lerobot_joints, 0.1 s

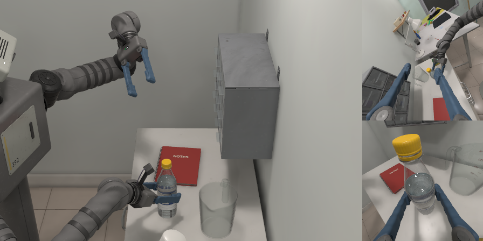R joints 63 29 -70 109 -136 51 0, 555 106 89, 37 78 -51, 90 -43 0, 63. L joints 62 66 -9 127 -98 90 -68, 428 212 407, 53 -74 -42, -72 -11 -69, 68. Camera 1057 -1163 1299, -28 78 -56, 94 34 0
{"right_j1.pos": 63.0, "right_j2.pos": 29.2, "right_j3.pos": -70.4, "right_j4.pos": 109.3, "right_j5.pos": -136.0, "right_j6.pos": 51.1, "right_j7.pos": 0.0, "right_grip.pos": 51, "left_j1.pos": 61.9, "left_j2.pos": 65.7, "left_j3.pos": -9.1, "left_j4.pos": 126.7, "left_j5.pos": -97.8, "left_j6.pos": 89.7, "left_j7.pos": -67.8, "left_grip.pos": 55}

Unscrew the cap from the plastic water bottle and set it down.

{"right_j1.pos": 63.0, "right_j2.pos": 29.1, "right_j3.pos": -70.4, "right_j4.pos": 109.3, "right_j5.pos": -136.0, "right_j6.pos": 51.1, "right_j7.pos": 0.0, "right_grip.pos": 19, "left_j1.pos": 78.7, "left_j2.pos": 59.4, "left_j3.pos": -29.8, "left_j4.pos": 125.3, "left_j5.pos": -111.9, "left_j6.pos": 96.0, "left_j7.pos": -80.8, "left_grip.pos": 49}
